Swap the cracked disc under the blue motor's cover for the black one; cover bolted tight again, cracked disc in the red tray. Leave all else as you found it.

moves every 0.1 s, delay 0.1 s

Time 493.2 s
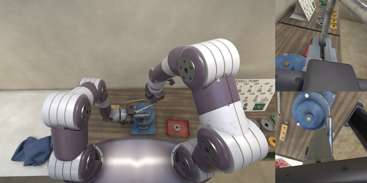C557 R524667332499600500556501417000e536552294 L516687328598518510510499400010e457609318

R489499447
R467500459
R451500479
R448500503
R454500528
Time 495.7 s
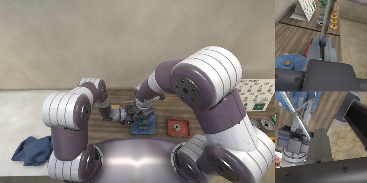C557 R508665316500600500556500417018e530549285 L516687328598518510510499401010e458609319

R510478513500500500526
R513484525
R512491529500500500500
R509496525
R505499514
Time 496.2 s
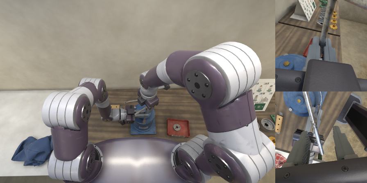C557 R513658327500600500556500417044e534548287 L516687328598518510510499401010e458609319

hold
hold
hold
hold
R500500500
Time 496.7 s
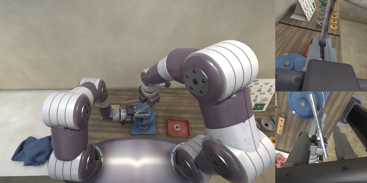C557 R513658328500600500556500417044e534548288 L516687328598517510510499401010e458609319

R499500500
hold
hold
hold
R500509500499499501500
R500518501499499502500
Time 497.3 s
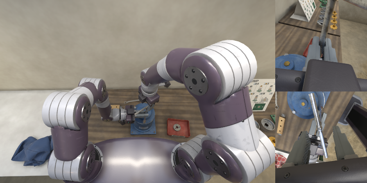C557 R513659328500600500556500417044e533549289 L516687328598517510510499401010e458609319

R499522501
R500519500
R500512499
hold
hold
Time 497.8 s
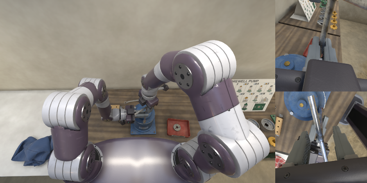C557 R513668328499600499557500418044e531553294 L516687328598517510510499401010e458609319

hold
hold
R500499499500500500460 L500500500501500500534
R500499499500500500460
R500499499500500500464
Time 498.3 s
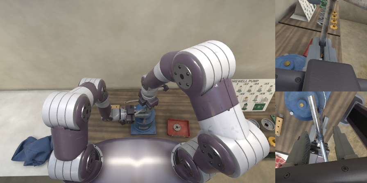C557 R513668328498600499557500418021e531553294 L516687328598517510510500401027e458609319

L501499498
R500500498 L499498498
R499500497501500499500 L488497497
R497500496501503499500 L475495496
R497500497501521499500 L465494497
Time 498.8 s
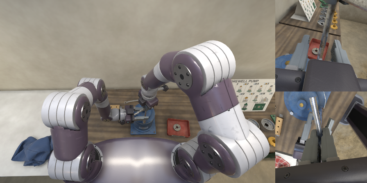C557 R512668328499600500556500417009e530552293 L513687328598517510510500401044e453608319

R498499498500540500500 L459493499
R499499499500550500500 L457493508
R500499499500552501500 L457494518
R500499499500552501500 L459495527
R500499499500552501500e498497505 L461496533e484500501
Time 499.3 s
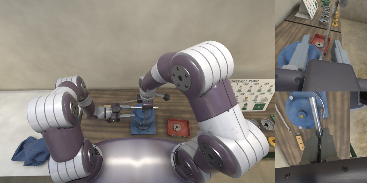C557 R512668328501600500484500401009e530552293 L492684333598517510510500401044e435606318

R500499499500553501500 L463497535e479505504
R500499499500553501500 L465497533
R500499498500552501500 L472498527
R501499498501552501500 L480497520
R501499499501553501500 L490498509
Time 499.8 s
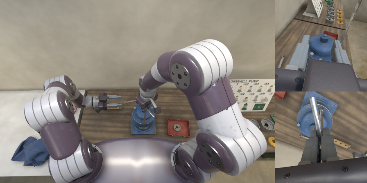C557 R512668327501600500411500455009e530552293 L475683349598517509510500400044e426609320

R501499499500550501500
R501499499500532500500 L501499500500500501500
R501499499500513500500
hold
hold
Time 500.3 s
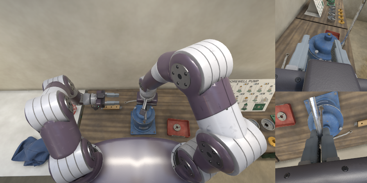C557 R512668327500600500400501508010e530552294 L473683351598518510510500400044e426609321

hold
hold
R502499499 L502499499
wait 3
R501499499500517500500
R501499499500529500500
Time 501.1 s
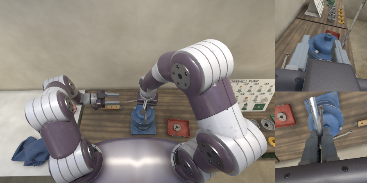C557 R512668328500600500401500510010e530552294 L473683351598518510510500400044e426609321

R501499499500524500500
hold
hold
hold
R501499499500496500500
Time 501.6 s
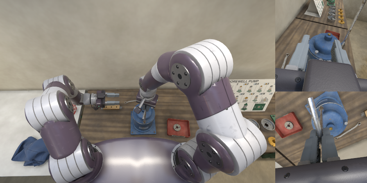C557 R512668327501600500406501533011e530552294 L473683351598518510510500400044e426609321

R501497498500491500500
R501492498500493500500
R501486498 L501499498
R501483498500497500500
R501482498500495500500
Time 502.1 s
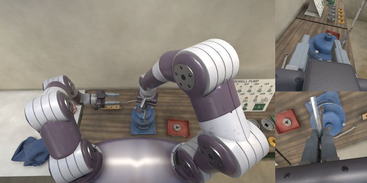C557 R512663327501600499403501523009e531550291 L473683351598518510510500400044e426609320

R501481499500491500500
R500481500500486500500
R497484501501483500500
R494488503501482499500
R491494504500481499500
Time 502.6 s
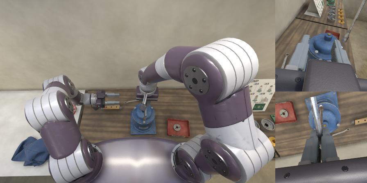C557 R510655328501600500400501499009e533546287 L473683351598518510510500400044e426609321

R489497505500481499500
R487498506501481499500
R488498506501481499500
R488498506500482500500
R489499505500482499500
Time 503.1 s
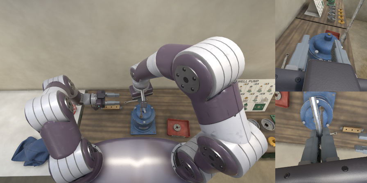C557 R504655332503600501406503465009e529548289 L473683351598518510510500400044e426609320

R489499505501481499500
R488498505501481499500
R488498505500481499500
R489498505500482499500
R490498505501482500500
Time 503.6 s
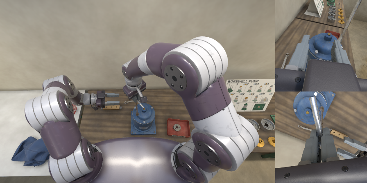C557 R497655335505600502424505435009e525550292 L473683351598518510510500400044e426609320

R490498505501481500500
R491498505500481499500
R492498506500482499500
R494499507500482499500
R495499507500481498500
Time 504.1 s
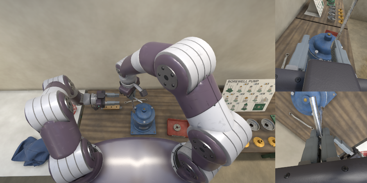C557 R492654339505600504450506414009e522552294 L473683351598518510510500400044e426609320

R497499507500481498500
R498499508500482499500
R499499509500482499500
R499499509500481498500
R499500508500481498500
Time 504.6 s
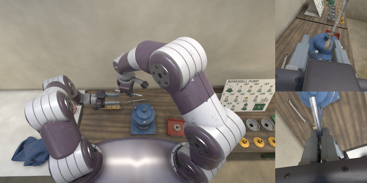C557 R491655344507600505483507402009e520554297 L473683351598518510510500400044e426609320

R499499508500482498500
R500499508500482498500
R500499508500482498500
R500499508500481498500
R500499507500481498500
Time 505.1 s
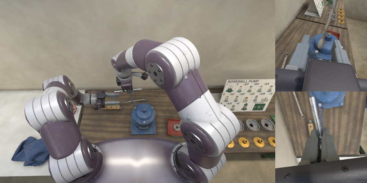C557 R490655348509599507513506401009e519555299 L473683351598518510510500400044e426609320

R500499507500481498500
R500499507499482498500
R499500507499482498500
R498502506500482497500
R494509500502483494500
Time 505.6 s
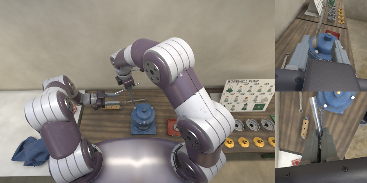C557 R489656352510599509546503411009e517557302 L473683351598518510510500400044e426609320

R490515493503486493500
R490515491503489493500
R492511492503492495500
R497506495
hold
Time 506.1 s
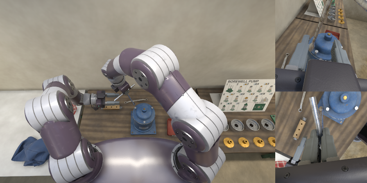C557 R484663350518597516564501423009e510562302 L473683351598518510510500400044e426609320

R502498499500500500500
hold
R501499497
R502500491
R504500485500499500500
